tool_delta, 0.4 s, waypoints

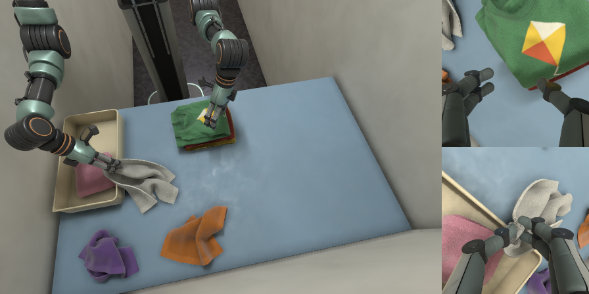R -358 653 227, 39 92 -1, 79 -34 -51, 0, tips 0 -5 145, 12 11 146, -12 12 146. L -15 617 379, -18 96 -23, 45 29 85, 60, tips 0 39 146, 12 -38 147, -12 -38 147. Base. Camera 760, 0 92 40, 100 0 0

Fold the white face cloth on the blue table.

R502504502500500499500t500527482i500476488m500478489 L500500500500500500499t500500500i500500500m500500500 B500500498
